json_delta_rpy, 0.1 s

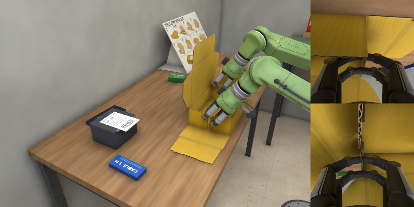R 574 -119 61, 52 0 -86, 0 100 0, 0, tips 19 -8 130, 18 6 130, -18 5 129, -18 -6 129. L 533 111 48, 59 0 -81, 0 100 0, 0, tips 18 8 130, 18 -6 130, -18 -5 129, -18 5 129. Base. Camera 322 804 512, 46 -75 -48, -87 -50 -5

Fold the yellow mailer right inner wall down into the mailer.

{"left": {"position": {"x": 0.1, "y": -0.5, "z": -0.2}}}
